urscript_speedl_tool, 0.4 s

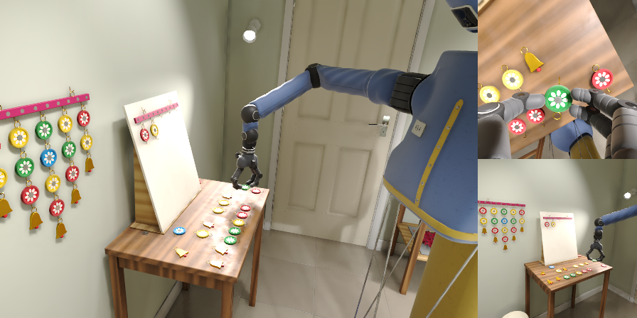R 65 656 1373, -3 100 -1, 79 3 61, 40, tips 0 -31 159, 15 31 160, -15 31 160. Base. Camera 720, 2 35 94, 100 -6 0

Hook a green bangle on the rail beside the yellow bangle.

speedl(in_tool([0.005, -0.103, -0.221, 0.27, 0.24, 0.98]), a=5)
rq_move(214)
set_thumb([0.000, -0.003, 0.000])
set_index([0.000, 0.003, 0.003])
set_middle([0.000, 0.000, 0.000])
set_base([0.000, 0.000, 0.000])
